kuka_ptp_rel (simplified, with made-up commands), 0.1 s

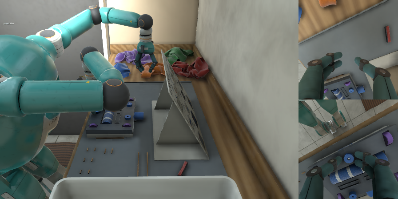R joints 109 19 -71 115 86 -96 54, 284 89 65, 0 -1 -100, 43 90 0, 31, tips 0 -24 145, 12 24 146, -12 24 147. L joints 108 91 -78 102 -77 87 8, 497 360 134, 0 -1 -100, 89 -45 1, 30, tips 0 24 145, 12 -23 146, -12 -22 146. Torso joints 401. Base. Camera 490 -807 606, 2 87 -49, 100 -2 0

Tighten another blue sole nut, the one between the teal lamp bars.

R: PTP_REL {A1 0.28, A2 0.09, A3 -0.24, A4 -0.08, A5 -0.01, A6 0.23, A7 -12.97}
R: GRIP(30.6)
L: GRIP(29.6)
